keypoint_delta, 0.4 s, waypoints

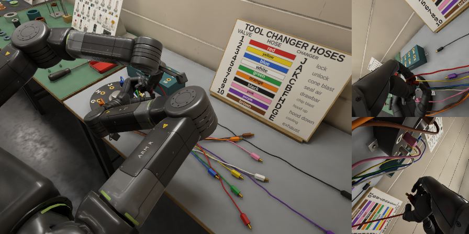R -75 494 594, 93 0 36, -36 0 93, 22, tips 17 21 106, 17 72 108, 6 44 76, -10 40 66, -21 39 59. L -82 476 591, -32 94 12, -36 0 -93, 8, tips 15 -32 124, 24 -54 126, 7 -55 126, -10 -43 56, -22 -42 51. Base. Camera 645, 0 73 68, 100 0 0

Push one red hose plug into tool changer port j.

R464499487502510491500509500t501500501i501499500m500500499r500500500l500500500 L495472515506501511503501495t502482495i497511496m499509496r500500500l501500501 B500500500
